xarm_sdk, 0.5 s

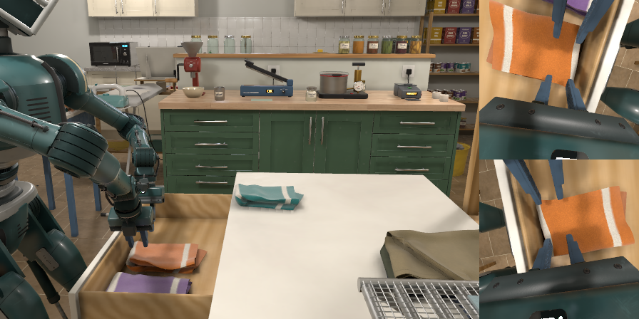R 331 0 752, 2 41 -91, 100 3 3, 29. L 327 89 753, 3 -31 -95, -100 -2 -3, 28. Base. Camera 662 -1088 1312, -4 96 -28, 100 4 0
right.set_servo_cartesian([331.2, -0.4, 752.1, 178.0, -23.9, 92.7])
right.set_gripper_position(223)
left.set_servo_cartesian([327.2, 89.5, 753.4, -178.4, -18.1, -89.2])
left.set_gripper_position(219)
base.move(0.0, 0.0, 0.0)

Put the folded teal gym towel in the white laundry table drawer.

right.set_servo_cartesian([340.2, 0.0, 801.3, 176.7, -23.5, 93.2])
right.set_gripper_position(246)
left.set_servo_cartesian([336.3, 89.3, 802.5, -176.7, -18.1, -89.7])
left.set_gripper_position(242)
base.move(0.0, -0.2, 0.0)
